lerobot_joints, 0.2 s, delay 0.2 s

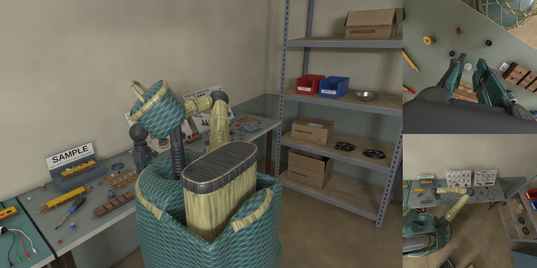R joints 124 51 73 138 112 82 74, 468 -139 56, 0 0 -100, -13 99 0, 25. Torso joints 400. Base. Camera -514 489 735, 63 -67 -39, -75 -66 -6
{"j1.pos": 124.4, "j2.pos": 51.5, "j3.pos": 73.4, "j4.pos": 137.8, "j5.pos": 112.4, "j6.pos": 82.2, "j7.pos": 74.0, "grip.pos": 22, "t1.pos": 400.4, "forward.pos": 0.0, "left.pos": 0.0, "turn_left.pos": 0.0}

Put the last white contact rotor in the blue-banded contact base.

{"j1.pos": 123.6, "j2.pos": 51.6, "j3.pos": 72.4, "j4.pos": 138.2, "j5.pos": 110.8, "j6.pos": 81.4, "j7.pos": 74.1, "grip.pos": 22, "t1.pos": 400.4, "forward.pos": 0.0, "left.pos": 0.0, "turn_left.pos": 0.0}
